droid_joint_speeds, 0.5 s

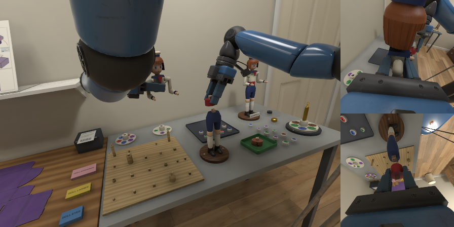R joints 2 1 109 26 -103 -69, 461 -137 983, 11 42 -90, -96 28 1, 32. L joints 1 29 56 74 -97 83, 577 12 1049, -12 -95 -27, -99 13 0, 34. Torso joints 806. Base. Camera 56 286 1173, 80 -47 -37, -54 -83 -11

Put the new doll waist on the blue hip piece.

[0.05, 0.00, -0.03, 0.00, 0.00, -0.09, 0.76, 0.00, 0.00, 0.00, 0.00, 0.00, 0.00, 0.74, 0.000, 0.000, 0.000, 0.000]
